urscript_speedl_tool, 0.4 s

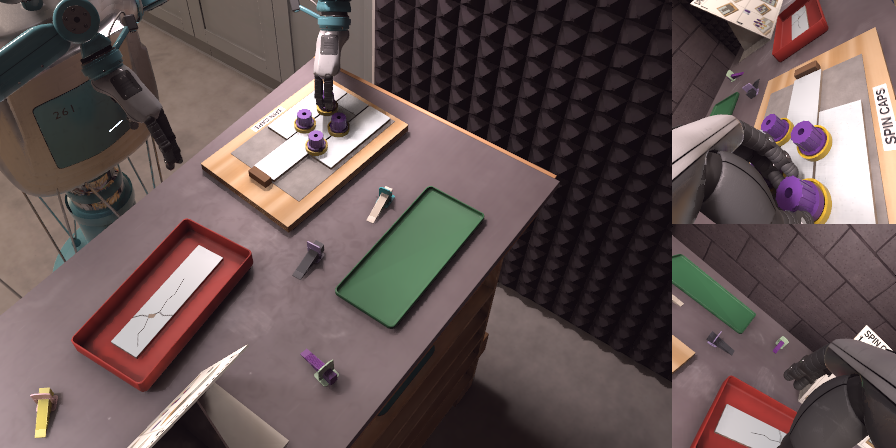R -333 881 871, 0 100 0, 69 0 -72, 96, tips 15 -12 123, 21 106 124, 4 106 125. L -55 1062 1174, 0 100 1, 9 -1 100, 32, tips 15 -23 124, 24 -70 126, 6 -70 126. Base. Camera 1130, -3 79 62, 100 3 0

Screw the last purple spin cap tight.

speedl(in_tool([0.000, 0.000, 0.000, 0.00, 0.00, 0.00]), a=5) # right
rq_move(0) # right
set_thumb([0.000, 0.000, 0.000]) # right
set_index([0.000, 0.000, 0.000]) # right
set_middle([0.000, 0.000, 0.000]) # right
speedl(in_tool([0.000, -0.001, -0.001, -0.01, 0.01, -1.80]), a=5) # left
rq_move(170) # left
set_thumb([0.000, 0.000, 0.000]) # left
set_index([0.000, 0.000, 0.000]) # left
set_middle([0.000, 0.000, 0.000]) # left
set_base([0.000, 0.000, 0.000])
